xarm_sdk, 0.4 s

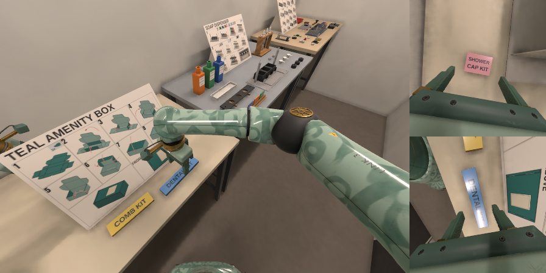R 445 94 855, -2 1 -100, 63 77 0, 63. L 451 566 848, 24 -26 -94, -74 -67 0, 100. Base. Head 0 49. Camera 158 0 1336, 66 0 -75, 0 -100 0
right.set_servo_cartesian([444.8, 93.8, 854.7, -179.9, -1.0, 140.6])
right.set_gripper_position(487)
left.set_servo_cartesian([451.2, 566.1, 847.9, 179.8, -20.7, -47.8])
left.set_gripper_position(772)
base.move(0.0, 0.0, 0.0)
head.move(0.0, 48.7)

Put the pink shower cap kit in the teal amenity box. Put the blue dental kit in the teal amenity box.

right.set_servo_cartesian([440.2, 98.8, 797.2, -180.0, -0.7, 141.4])
right.set_gripper_position(178)
left.set_servo_cartesian([464.0, 549.7, 796.7, 180.3, -20.7, -47.0])
left.set_gripper_position(463)
base.move(0.1, 0.0, 0.0)
